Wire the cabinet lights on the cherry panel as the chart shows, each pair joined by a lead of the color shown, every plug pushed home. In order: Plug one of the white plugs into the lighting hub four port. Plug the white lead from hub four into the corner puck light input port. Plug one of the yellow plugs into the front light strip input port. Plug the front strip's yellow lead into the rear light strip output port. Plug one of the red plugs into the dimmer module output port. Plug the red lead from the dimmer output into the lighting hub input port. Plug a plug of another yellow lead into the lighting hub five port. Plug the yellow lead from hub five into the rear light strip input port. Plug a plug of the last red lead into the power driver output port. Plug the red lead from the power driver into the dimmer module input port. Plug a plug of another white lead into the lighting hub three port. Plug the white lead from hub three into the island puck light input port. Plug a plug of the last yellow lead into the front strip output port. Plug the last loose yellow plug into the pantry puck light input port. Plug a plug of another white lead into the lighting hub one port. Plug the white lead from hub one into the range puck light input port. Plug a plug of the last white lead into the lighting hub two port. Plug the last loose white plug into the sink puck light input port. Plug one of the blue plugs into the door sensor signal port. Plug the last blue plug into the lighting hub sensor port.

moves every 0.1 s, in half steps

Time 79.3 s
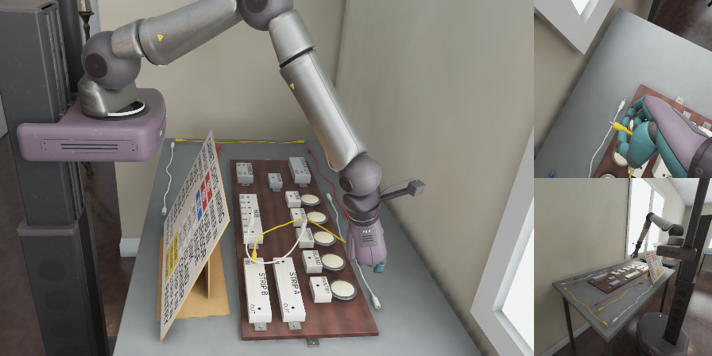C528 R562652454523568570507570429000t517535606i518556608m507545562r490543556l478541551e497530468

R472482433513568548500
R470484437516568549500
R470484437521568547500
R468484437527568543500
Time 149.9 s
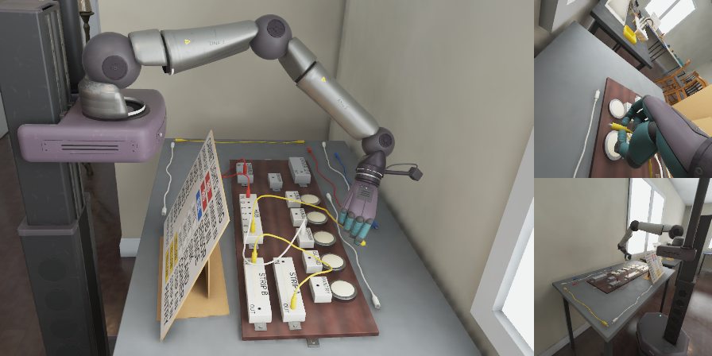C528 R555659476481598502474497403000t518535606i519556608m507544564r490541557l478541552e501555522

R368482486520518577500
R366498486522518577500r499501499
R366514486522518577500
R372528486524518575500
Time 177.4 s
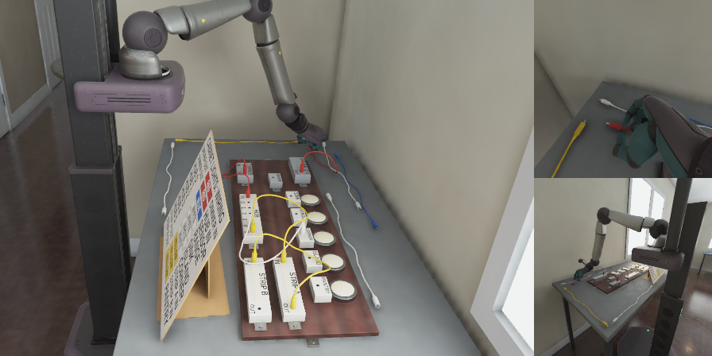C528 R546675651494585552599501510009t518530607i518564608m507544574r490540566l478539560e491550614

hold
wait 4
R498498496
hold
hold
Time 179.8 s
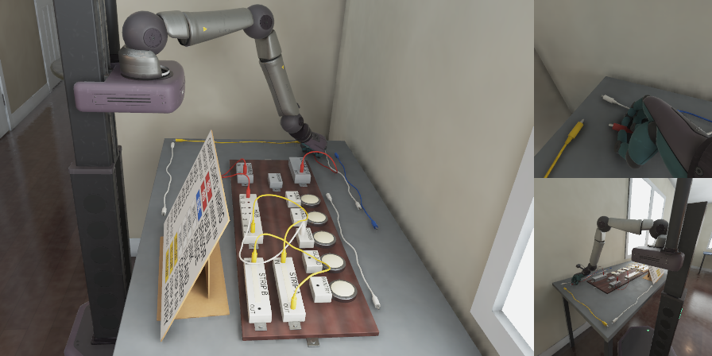C528 R550684656493585552599500512000t518535606i519556608m507544569r490540561l479540555e493561613

R494468496488500514500i501493497m500500497r500500497l500500498
R486442490473498519500m500500497l500500498
R475418477459498523500t501507497m500500497r500501497l500501498
R455408460445498524500m500500497l500501498
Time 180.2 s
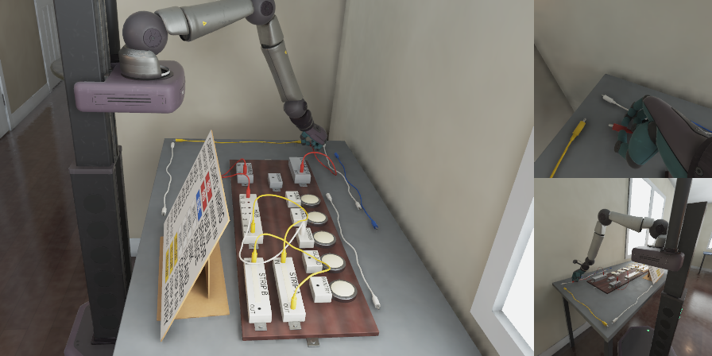C528 R548676653484591539599512511000t517535606i519556608m507544566r490540558l479540553e493551611

R436408444435498522500
R420416431429500520500m500501498r499501498l500501498e452388504
R411426421425500517500e443406516
R403440415425500515500e435426532
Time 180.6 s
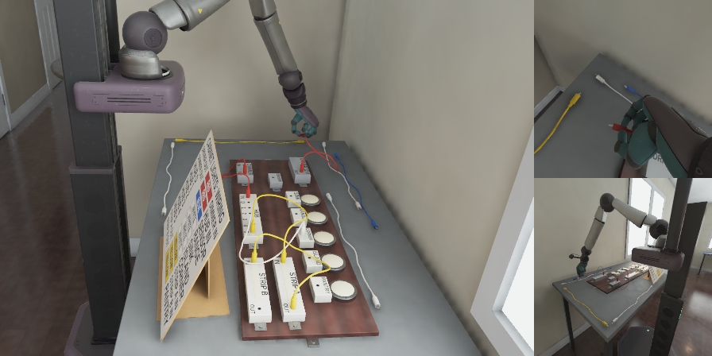C528 R535664641474597503597526503001t518535606i519556608m507545563r490541556l478542551e485532611

R399450410426500509500r500502499e426446549
R395462408428498501500
R391472408430494494500
R389482406430492488500
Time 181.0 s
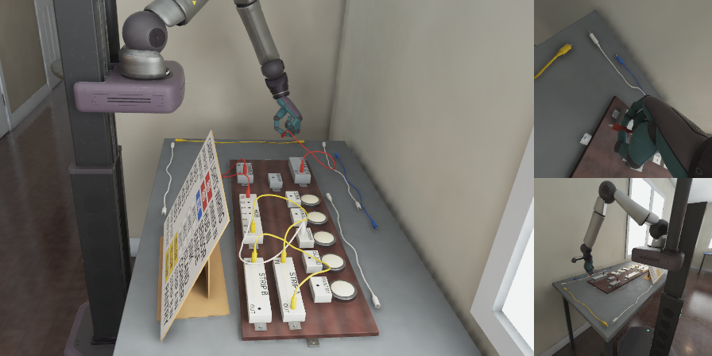C528 R518658626473590466596526494001t517535606i519556608m507545563r490543556l478542551e472524621

R389492404433488480500
R389504404433484476500e368552607
R389514404431480472500e366578605
R397524410435478472500e366606597
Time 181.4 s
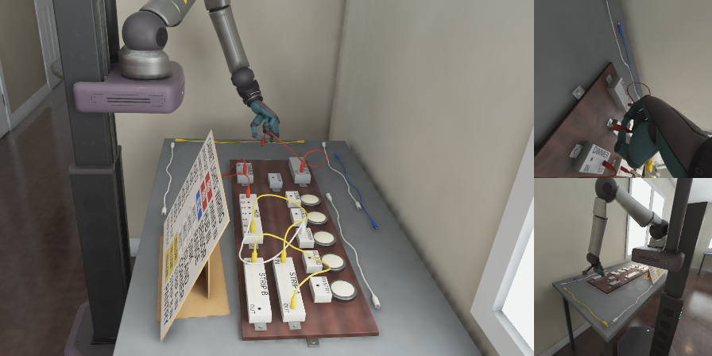C528 R501658610488573433599512496001t517535606i519556608m507545563r490543555l478542551e452530638

R409532419443476472500e371620583
R426536431455478472500e384622564
R442536446467480475500
R459528463479484479500
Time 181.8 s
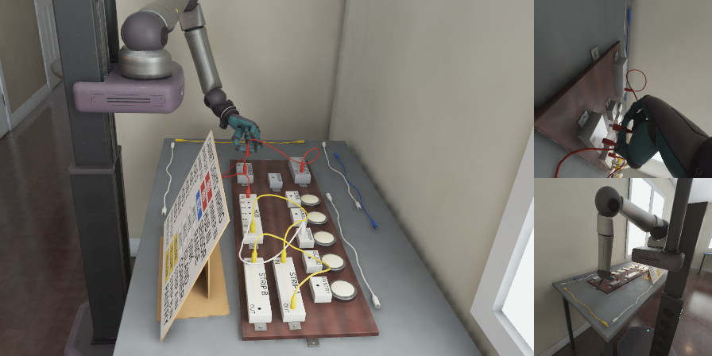C528 R490664599507555417600497506001t517535606i519556608m507545563r490543555l478542551e432549650

hold
R490506488494494494500
R496502494
hold
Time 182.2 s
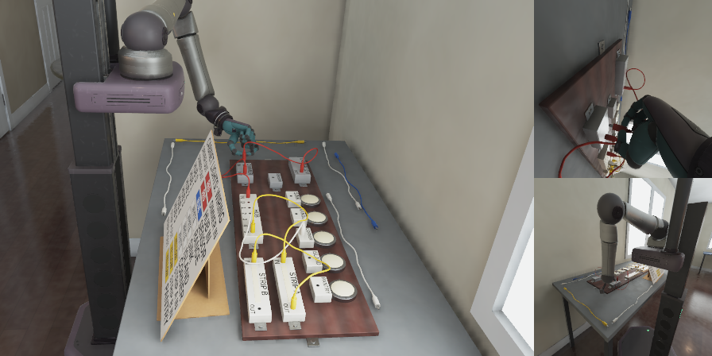C528 R488665597512551415599493510001t518535606i519556608m507545563r490543555l478542551e426555652

hold
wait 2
R500506500500500504500
R500514500500500508500
R500518500
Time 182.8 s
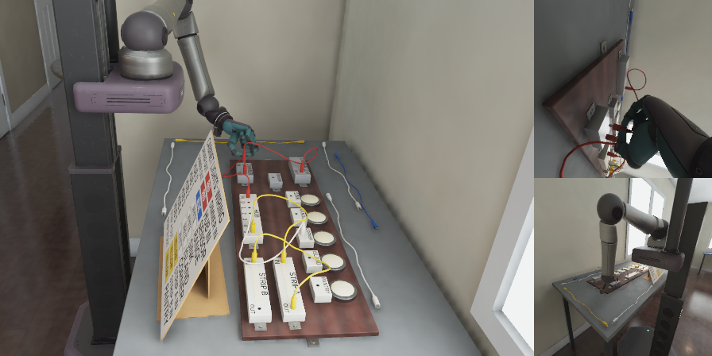C528 R488666597512551415599495510001t518535606i519556608m507545563r490543556l478542551e427556652

R500516498
R498510498500500502500
hold
hold
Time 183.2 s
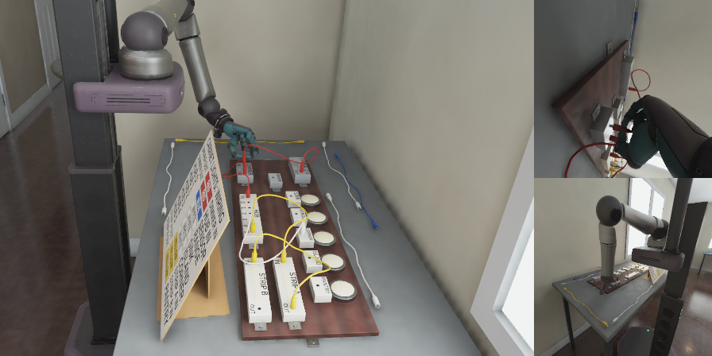C528 R488668597511551415599497510001t517535606i519556608m507545563r490543555l478542551e428557652

hold
R498502498t501509496i502491495r500500501l500500501
Rt502516491i504484489m500500501
R498504498t503522486i505479484
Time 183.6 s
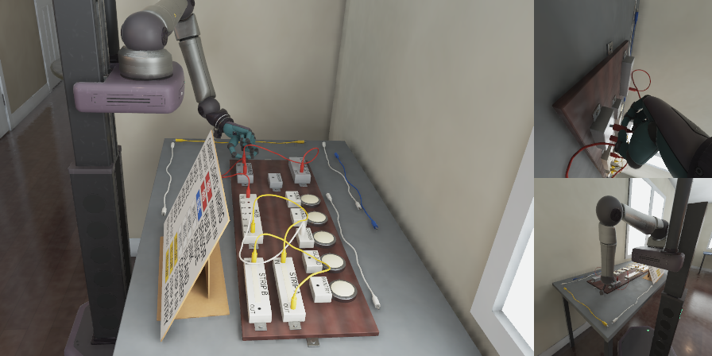C528 R488668597511551415599497510000t517535606i519556608m507545564r490543556l478542551e428557652

R498506498
R498506498t503523485i505478483m500500499
R498508498r500500499
Rl501500499
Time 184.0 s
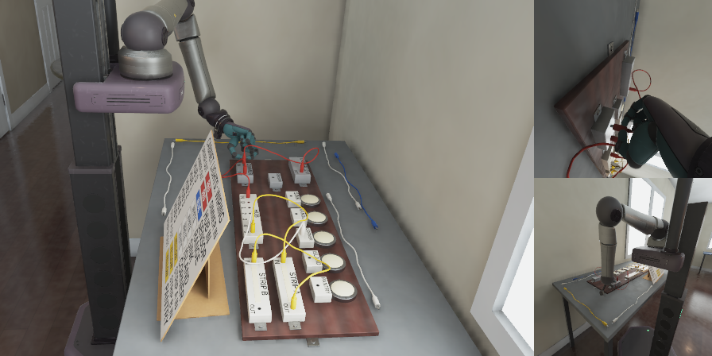C528 R488668597511551415599497510000t517535606i519556608m507545563r490543556l478542551e428558652

hold
hold
R496508498
R494514498
R494516498
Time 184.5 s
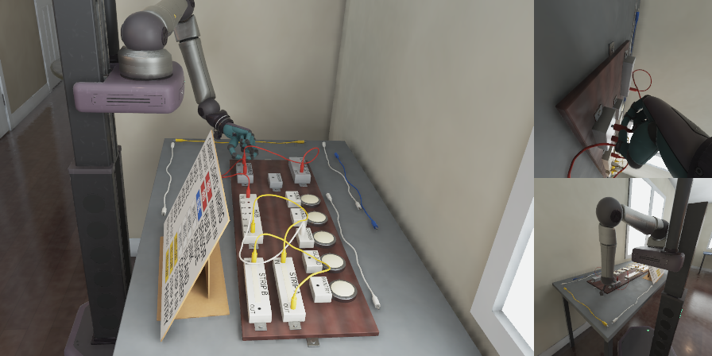C528 R488669597511551415599497510000t516536606i518557609m507545563r490543556l478542551e428558652

R494518500
hold
R496514502
R496510502
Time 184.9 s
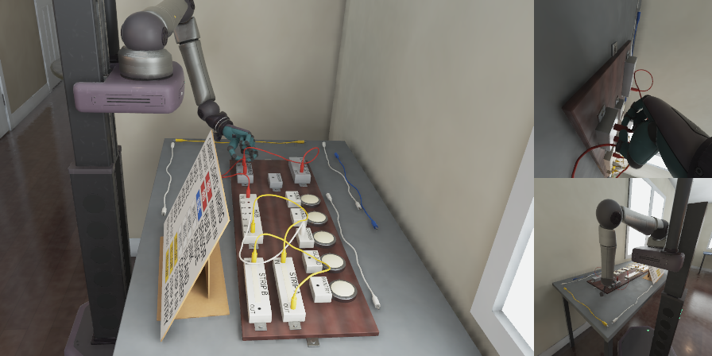C528 R488670597511551415599496510000t516536606i518557609m507545563r490543556l478542551e428560652

hold
hold
R498504500t503512494i503487492
R498500498t501500500i500499500
R500498498500500500500t500498500i500502500
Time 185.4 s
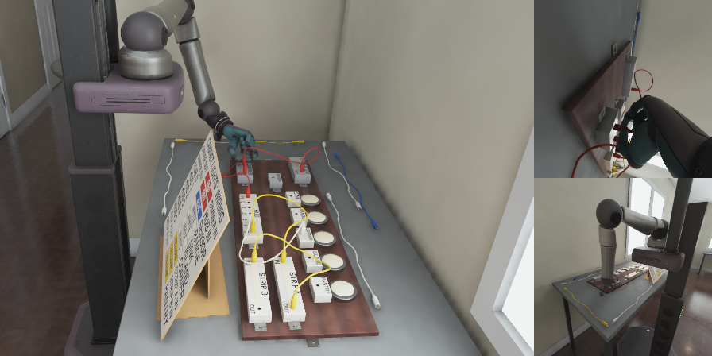C528 R488670597511551415599497510000t516536606i518557609m507545563r490543556l478542551e428559652

R498496502t500495501i500504500
R497488516t500490501i499511499m500499503r500499502l500499501
R495476538t501491501m500499506r500497503l500498505
R494462566t501496500i499506499r500498506l500499504
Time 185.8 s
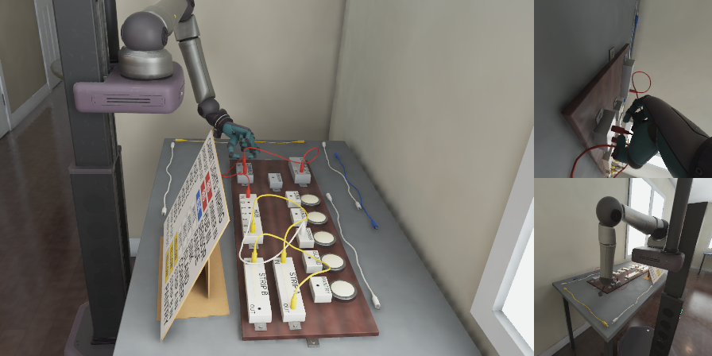C528 R487668601511551415599496510015t516526607i517567608m507544567r490541558l478540553e428558652

R493450584502500500500i500501499m500500506r500499504l501498504
R505444582514502502500i500499500m499500506l501499504
R520438567528504503500i500499500r500501504l501499504
R542428552542508507500e537382461
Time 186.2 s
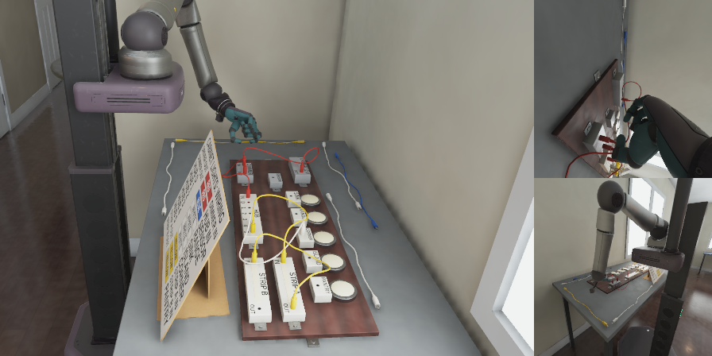C528 R489660614509559419600497509014t517527607i517567608m506543573r490541563l479539558e428546650

R560416544552510510500t501502500i500499500m500500501r500500504l500500502e552364444
R581402539562512512500t501504498i501496498m501500500r500499501l500501500
R593394535570514514500t500503500i500497500m500500501r500499501l500500501
R603392530574516513500t500505498i501495498m500500499r500500499l500500499
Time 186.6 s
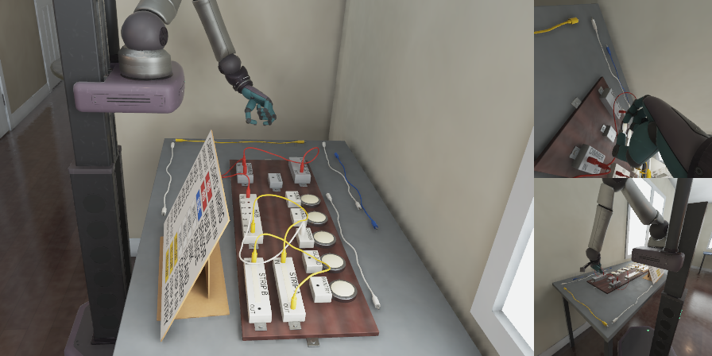C528 R501645621499583444600502501009t517530606i518564607m506543574r490540566l479539559e438523639

R607394524576516513500t500500501i500500501m500500501r500500501l500500501
R605408518570516508500t501503499i501496499m500500499r500500499l500500499
R598426513562514506500t500497501i499501501m500500501r500500501l500500501
R584456511550512502500t500499501
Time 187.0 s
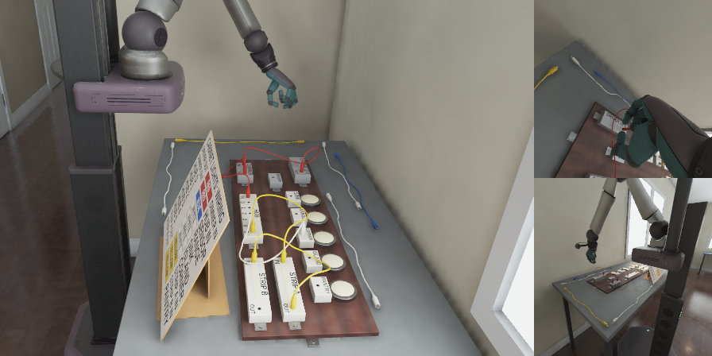C528 R518632626490597479599509495007t518531606i518562607m506543574r490540566l478539559e450505620

R566480510540510499500
R542496505
R520500503514504498500
hold
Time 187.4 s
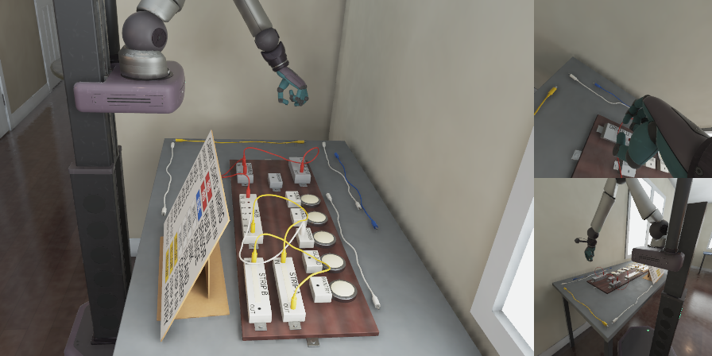C528 R525631628490599493599509492008t518530607i518564608m506543574r490540566l478539560e455504614

hold
hold
hold
B500497500
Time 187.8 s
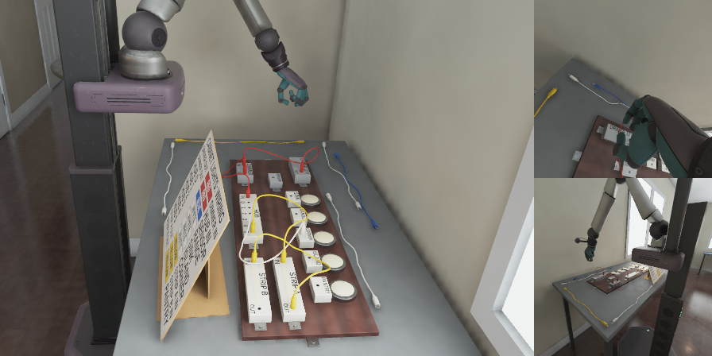C528 R525631628490599493599509492008t518530607i518564608m506543574r490540566l478539560e455504614

B499489500
B497477500
B496465499
B495455499
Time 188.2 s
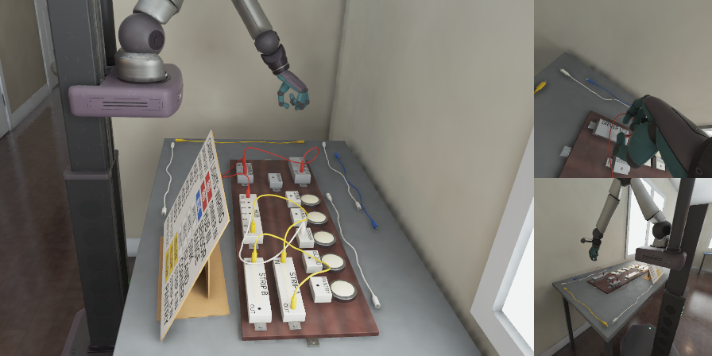C528 R525631616490599493599509492008t518530607i518564608m506543574r490540566l478539560e455503605

B495447499
B494441499
B494438499
B493437499
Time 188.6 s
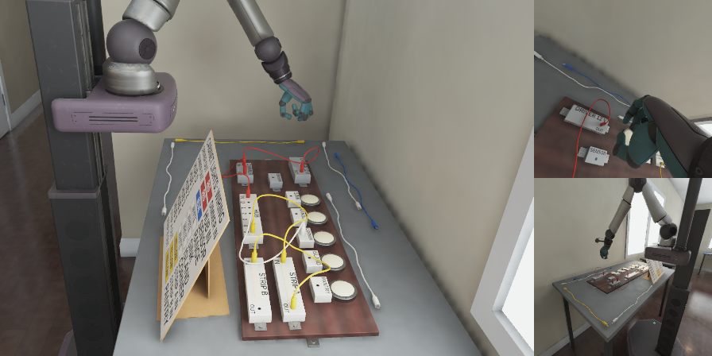C528 R525631589490599493599509492008t518530607i518564608m506543574r490540566l478539560e456504580

B493437498
B494440498
B495445499
B495453499
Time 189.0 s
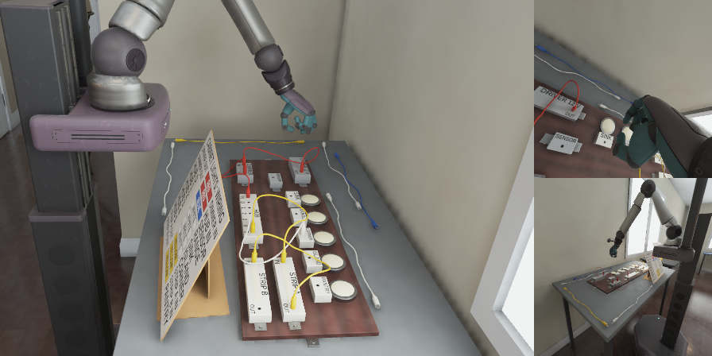C528 R526631563490599493599509491008t518530607i518564608m506543574r490540566l478539560e456504553

B496462499
B497473500
B498484500
hold
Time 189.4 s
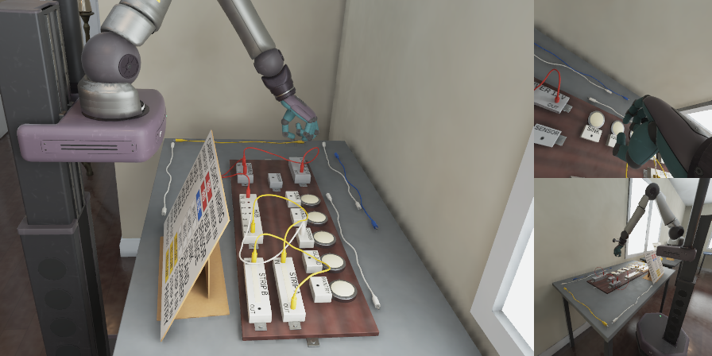C528 R526631552490599494599509491008t518530607i518564608m506543574r490540566l478539560e456504540

hold
hold
hold
hold
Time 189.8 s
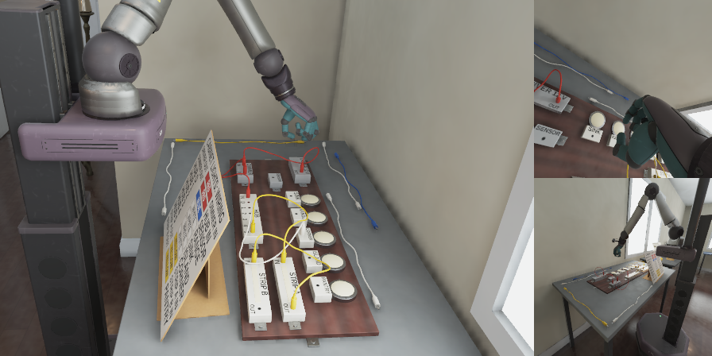C528 R526631553490599493599509491008t518530607i518564608m506543574r490540566l478539560e456504540

hold
hold
hold
R520512502512502500500
R542530509526506503500
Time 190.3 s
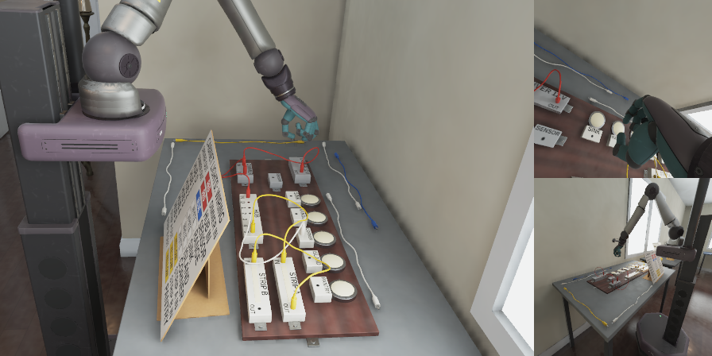C528 R526632553490599494599509491008t518530607i518564608m506543574r490540566l478539560e457504540

R562564518540510503500
R571594526548514505500
R571616528554514503500
R571626528556514501500
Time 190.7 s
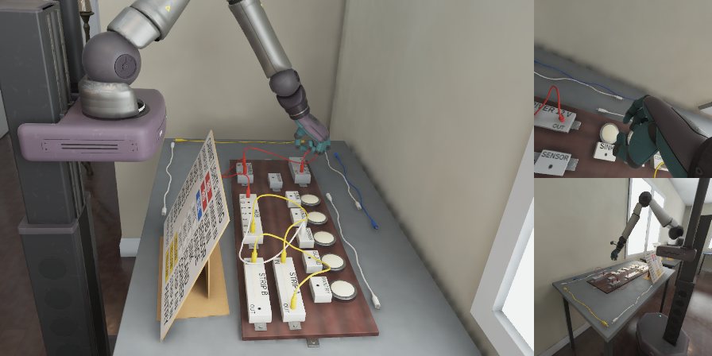C528 R537645558488598518598515487008t518530607i518564608m506543574r490540566l478539560e471515540

R570630520556516497500e585646526
R568630510552518495500e575654522
R558618501544518493500
R546600497534518493500
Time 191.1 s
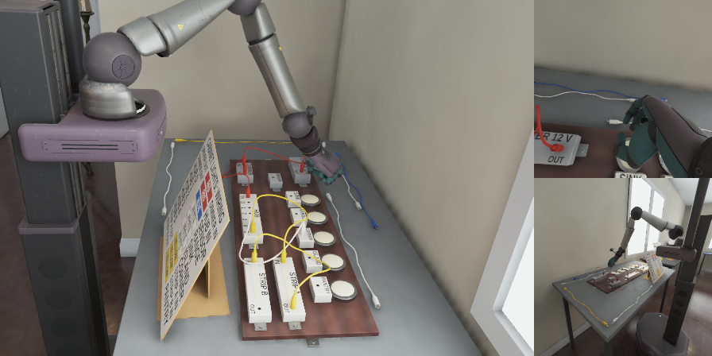C528 R548665562492588546597518483008t518530607i518564608m506543574r490540566l478539560e484538543

R528566497522514495500
R514536496512508496500
R504512498
hold
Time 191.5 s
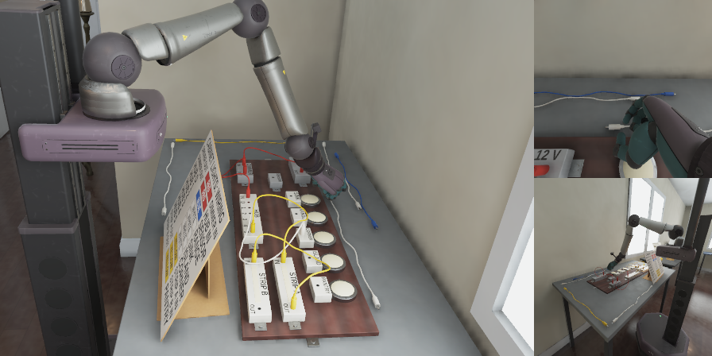C528 R552674562496584555596518479008t518530607i518564608m506543574r490540566l478539560e488548544

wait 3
R498498500
hold
hold
R514524514
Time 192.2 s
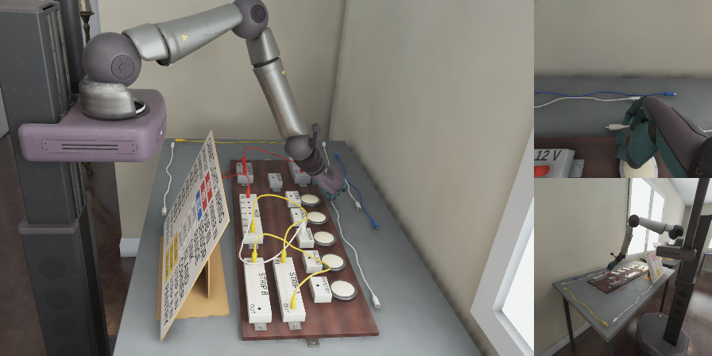C528 R552674562497584555596517479008t518530607i518564608m506543574r490540566l478539560e488549544

R525548525
R523556525
R514544514t500505499i501495500
R504528504
